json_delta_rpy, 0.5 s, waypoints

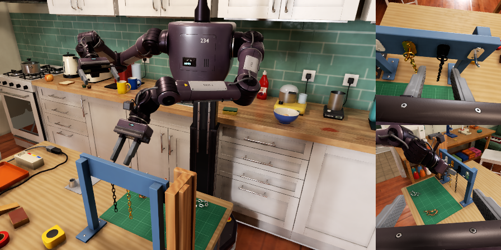R 423 -303 1298, 60 70 -39, 77 -64 3, 110. L 672 -102 1126, 72 -15 -68, -19 -98 1, 40. Camera 1257 273 1540, -88 -25 -41, -27 96 1

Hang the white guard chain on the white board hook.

{"right": {"position": {"x": 0.2, "y": 0.3, "z": 0.0}, "rotation": {"roll": -0.1, "pitch": -0.1, "yaw": 0.0}}, "left": {"position": {"x": 19.4, "y": 186.3, "z": 4.8}, "rotation": {"roll": 0.1, "pitch": 0.2, "yaw": 0.0}}}
